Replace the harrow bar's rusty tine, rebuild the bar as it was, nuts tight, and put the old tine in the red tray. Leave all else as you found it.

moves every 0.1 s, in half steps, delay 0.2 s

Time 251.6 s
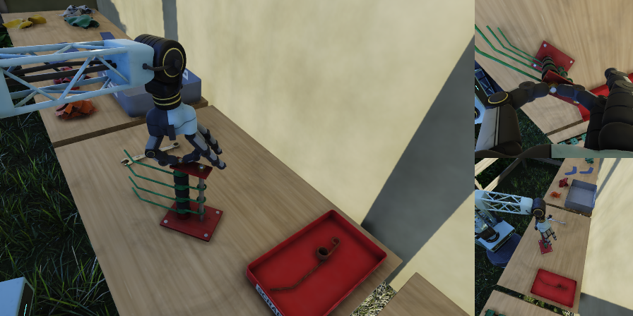C540 R474625389512599502599488509012t500480658i530601674m500515659r470603673e397551294

R500502498500584500500
R500502498500586500500t500514491i500498501
R500502498500588500500
R500502498500590502500
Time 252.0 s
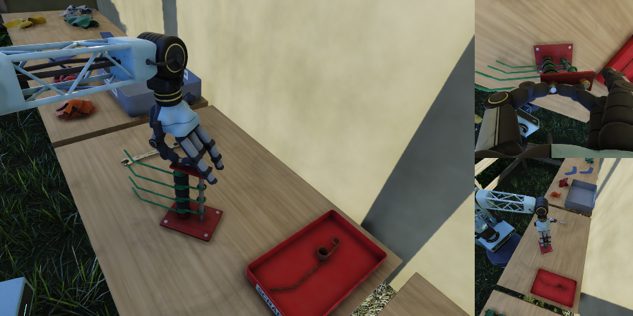C540 R474625389511599494587488452012t500480658i530596676m500515660r470608670e398552298

R500504500500590502500
R500506500500592500500e519510517
R500506500498592500500
R500508500500592502500
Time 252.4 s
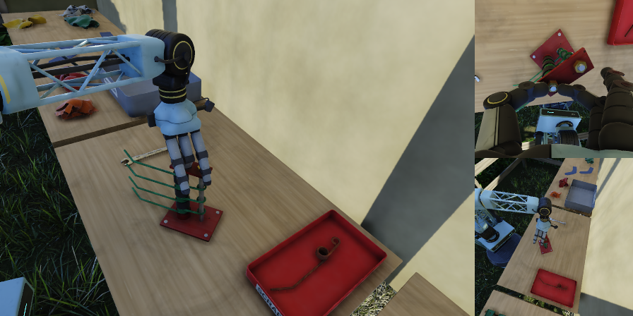C540 R474624388506599490549488414014t500479658i530595676m500516661r470608670e401553302

R500508500500592502500
R500506500500574500500
R502506500498540500500
hold
